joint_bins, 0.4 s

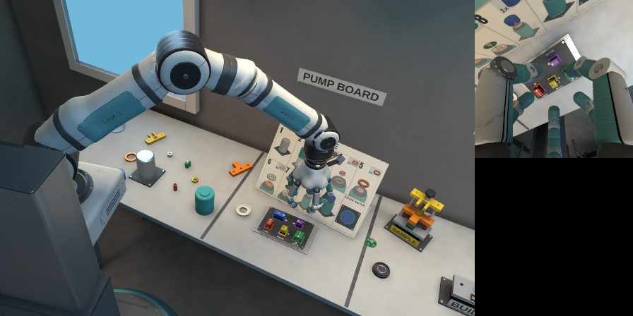R joints 65 49 79 2 51 126, 335 -580 906, 4 -1 -100, -98 22 -4, 60, tips 0 -38 147, 36 -12 147, 22 31 147, -22 31 146, -36 -11 147. Torso joints 703. Base. Camera -483 -491 1754, 74 11 -67, 21 -98 6

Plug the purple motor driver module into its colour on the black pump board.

done
